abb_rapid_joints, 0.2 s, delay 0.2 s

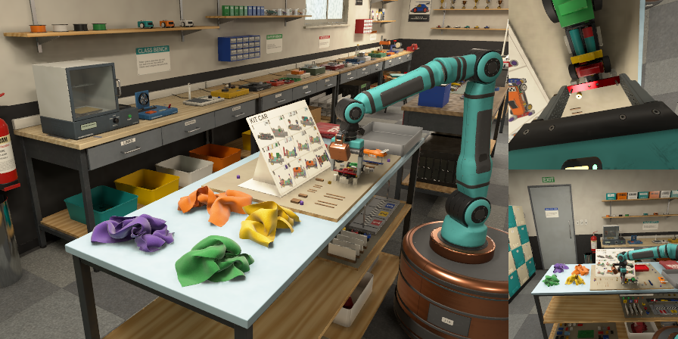R joints -8 1 109 0 70 -43, 641 77 65, 0 0 -100, -78 63 0, 91. Base. Camera 1181 1577 618, -12 -93 -33, -99 13 0
MoveAbsJ [-7.6,0.6,109.1,-0.1,70.2,-43.4], vmax, fine, tool0;
g_MoveTo 91.3;
Set_base [0.0,0.0,0.0];

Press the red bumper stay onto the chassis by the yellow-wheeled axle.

MoveAbsJ [-7.6,1.0,110.3,-0.1,68.7,-43.5], vmax, fine, tool0;
g_MoveTo 81.3;
